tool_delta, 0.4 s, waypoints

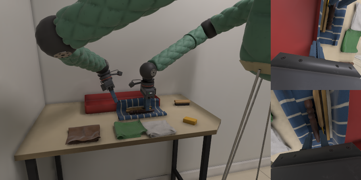R 61 382 978, -2 100 9, -24 -9 97, 25. L -110 353 1006, 38 91 -15, 17 -23 -96, 1. Base. Camera 417, 0 28 96, 100 0 0

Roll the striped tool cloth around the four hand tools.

R499499510501501500499 L500500500501500500499 B500500500
